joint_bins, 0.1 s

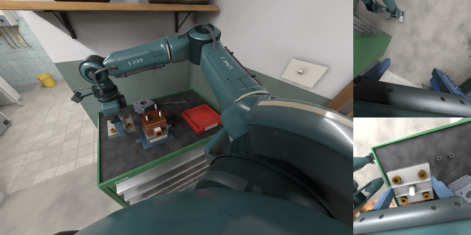R joints 111 34 -110 98 -74 80 -11, 469 -141 139, 0 0 -100, 94 -34 0, 91. L joints 1 116 14 106 119 -96 21, 352 416 274, 0 0 -100, 0 100 0, 110. Torso joints 488. Base. Head -46 42. Camera 88 -60 462, 52 -53 -67, -72 -70 0

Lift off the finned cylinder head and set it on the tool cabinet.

123 124 127 126 124 124 130 189 128 128 128 128 128 128 128 255 128 128 128 128 128 128
